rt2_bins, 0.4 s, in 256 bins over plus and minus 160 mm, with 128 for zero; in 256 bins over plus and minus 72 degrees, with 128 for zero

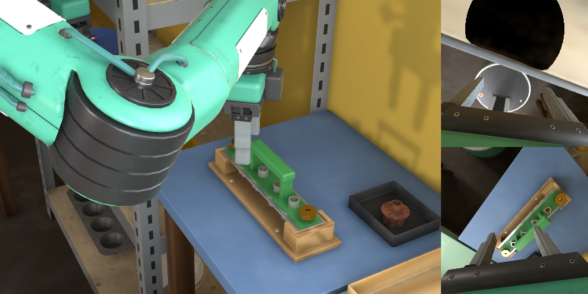R 519 -400 134, 1 0 -100, 77 64 1, 68. L 421 -51 157, 0 0 -100, 0 -100 0, 110. Base. Camera -30 -1025 666, 52 65 -55, 78 -62 0

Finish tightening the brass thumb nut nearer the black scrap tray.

0 86 64 137 128 128 128 96 128 128 128 128 128 128 0 128 128 128
